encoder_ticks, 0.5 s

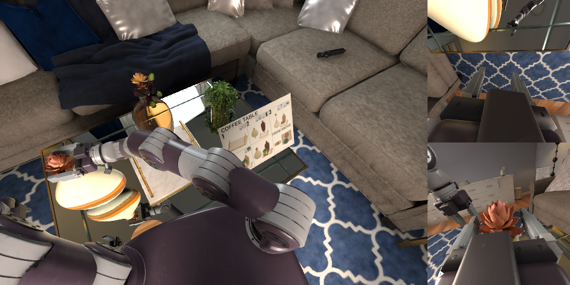R joints -43 80 8 49 -55 -62 34, 452 391 366, 1 100 0, 100 -1 0, 92. L joints 52 24 34 95 -1 14 -142, 318 518 295, 13 17 -98, -99 2 -13, 60. Torso joints 581. Base. Camera 8 -18 982, 51 -16 -84, -30 -95 0
1564,2961,2138,2604,1420,1338,2434,92,2638,2321,2439,3132,2041,2208,436,60,581,0,0,2048

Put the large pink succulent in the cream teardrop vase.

1564,3001,2130,2572,1419,1339,2436,89,2721,2317,2641,3072,2001,1930,314,60,581,0,0,2048
